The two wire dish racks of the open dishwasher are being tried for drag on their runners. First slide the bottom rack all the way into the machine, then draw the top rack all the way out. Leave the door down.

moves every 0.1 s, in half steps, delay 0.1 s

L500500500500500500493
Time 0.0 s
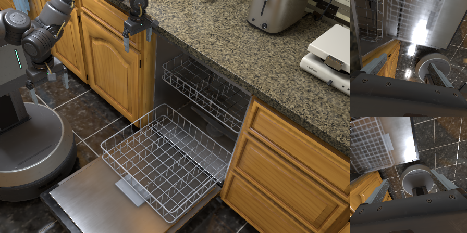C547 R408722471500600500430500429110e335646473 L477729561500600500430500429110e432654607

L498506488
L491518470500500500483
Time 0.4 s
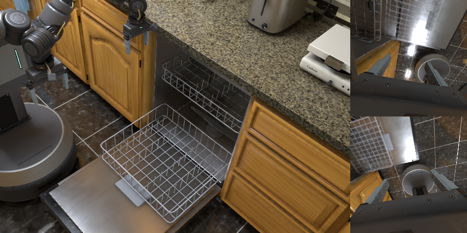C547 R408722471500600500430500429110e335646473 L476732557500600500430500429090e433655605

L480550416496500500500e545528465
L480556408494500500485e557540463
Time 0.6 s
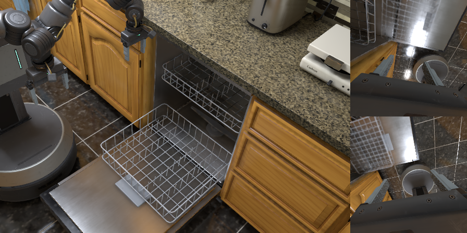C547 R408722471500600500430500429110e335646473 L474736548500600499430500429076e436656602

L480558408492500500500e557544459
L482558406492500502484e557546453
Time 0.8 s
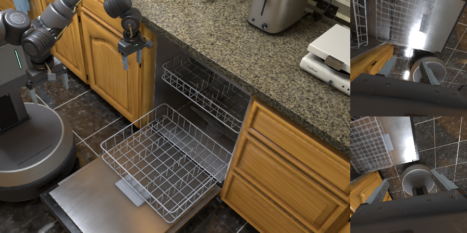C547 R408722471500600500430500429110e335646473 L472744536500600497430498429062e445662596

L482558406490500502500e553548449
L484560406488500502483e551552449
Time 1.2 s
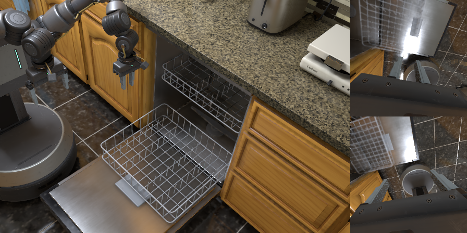C547 R408722471500600500430500429110e335646473 L469755519498600491430492429030e453670587

L490562408484498504500
L490564406482498506483
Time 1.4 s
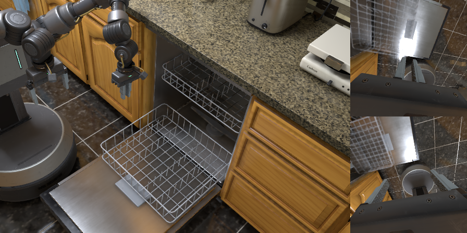C547 R408722471500600500430500429110e335646473 L467761510497599486431487429014e457674581

L494564408480498508500
L496564408476498508500
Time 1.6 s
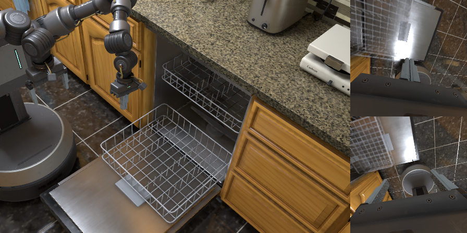C547 R408722471500600500430500429110e335646473 L466768500494598480432481430000e460679575

L498564410476498508500
L500562414474498509500
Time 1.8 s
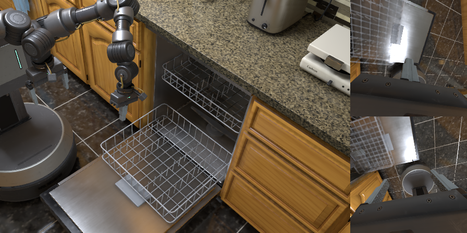C547 R408722471500600500430500429110e335646473 L466775490491596472433473431000e463685570

L500554426476498508500
L503542444480498506500
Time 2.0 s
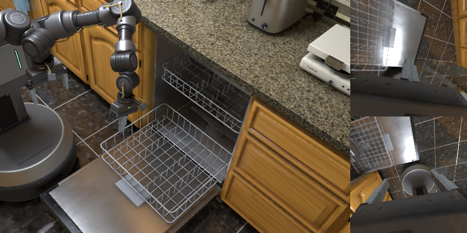C547 R408722471500600500430500429110e335646473 L466782482488593464434465433000e465691566

L503526466488498504500
L502510486
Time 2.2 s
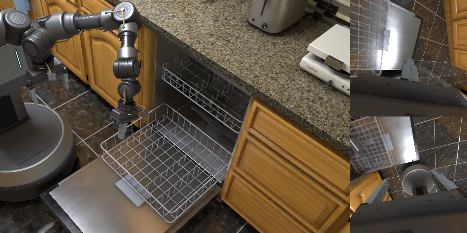C547 R408722471500600500430500429110e335646473 L466786476486590458436460435000e467697563

hold
hold
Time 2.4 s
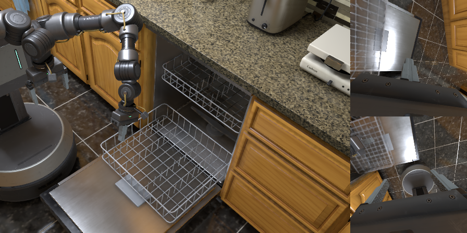C547 R408722471500600500430500429110e335646473 L466786475486589458436459435000e467699563

hold
R500502500 L500502500
R498508500e500508500 L500508500e502512502
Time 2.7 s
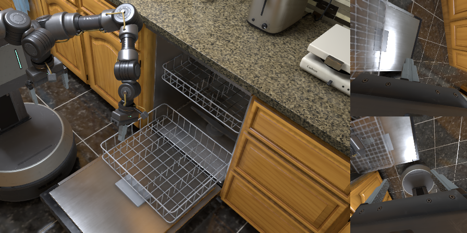C547 R408722471500600500430500429110e335646473 L466786476486589457436459435000e467699563

R498516500e498516500 L500516500e502520502
R500524500e500526500 L502524500e500526502
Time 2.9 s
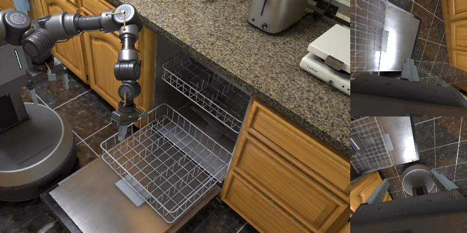C547 R408724471500600500430500429110e335648473 L466787475486589457436459435000e468701563

R500530500e500532500 L500530500e500532502
R500538500e500538500 L500538500e500538502
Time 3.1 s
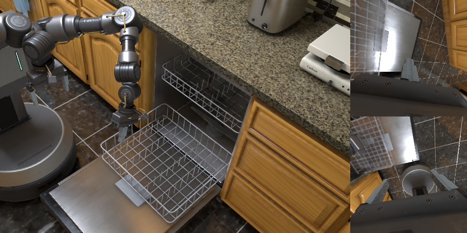C547 R408726471500600500430500429110e335651473 L466790475486589457436459435000e468704563

R500544500e500542500 L500546500e500544500
R500552500e502544498 L500552500e502548500
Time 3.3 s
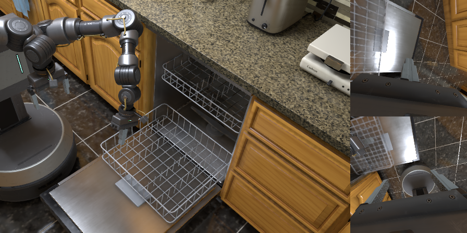C547 R408730471500600500430500429110e335653473 L466793475486589457436459435000e468706563

R500550500e502544498 L500550500e502546500
R500546500e500542498 L500544500e500542500
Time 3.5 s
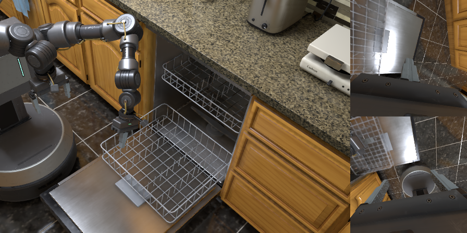C547 R408735471500600500430500429110e335658473 L466799475486589457436459435000e468712563

R500542500e500542500 L500542500e500542500
R500540500e500542500 L500540500e500542502
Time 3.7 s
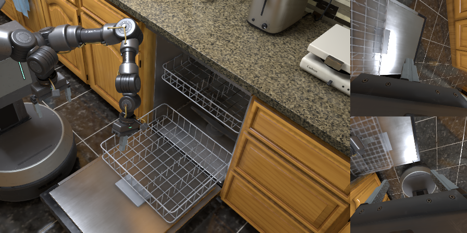C547 R408740471500600500430500429110e335662472 L466804476486589457436459435000e468716563

R500540500e500542500 L500542500e500542502
R498540500e498542500 L500540500e500540502
